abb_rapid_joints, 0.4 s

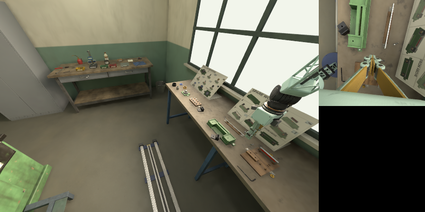R joints 6 37 110 -1 34 -53, 748 -72 103, 0 -1 -100, 74 -67 0, 0. Torso joints 147. Base. Camera 54 252 728, 68 38 -63, 49 -87 0
MoveAbsJ [5.6,36.8,109.6,-0.5,33.7,-53.0], vmax, fine, tool0;
g_MoveTo 0.0;
Set_torso [147.3];
Set_base [0.0,0.0,0.0];

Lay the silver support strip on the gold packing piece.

MoveAbsJ [9.7,36.3,110.8,-0.6,33.0,-57.1], vmax, fine, tool0;
g_MoveTo 22.0;
Set_base [0.2,0.0,0.0];
